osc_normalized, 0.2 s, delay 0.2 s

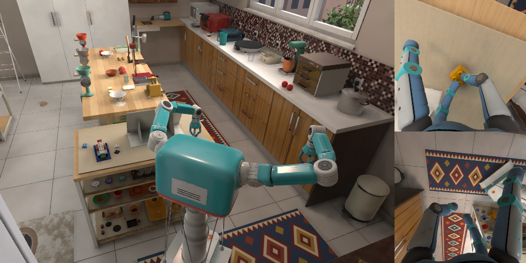R 357 -517 234, 1 0 -100, -7 100 0, 18, tips 0 -15 123, 95 0 110, 0 16 123, -96 0 108. L 585 268 43, 0 1 -100, 28 -96 -1, 8, tips 0 10 123, 89 0 114, 0 -11 123, -90 0 114. Base. Camera -956 -364 1202, 77 31 -56, 39 -92 4

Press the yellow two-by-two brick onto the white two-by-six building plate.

[0.000, 0.000, 0.000, 0.000, 0.000, 0.000, 0.70, 0.000, 0.000, 0.000, 0.000, 0.000, 0.000, 0.000, 0.000, 0.000, 0.000, 0.000, 0.000, -0.175, 0.043, 0.066, 0.014, 0.001, -0.013, 1.00, 0.000, 0.000, 0.000, 0.000, 0.000, 0.000, 0.000, 0.000, 0.000, 0.000, 0.000, 0.000, 0.000, 0.000, 0.000]
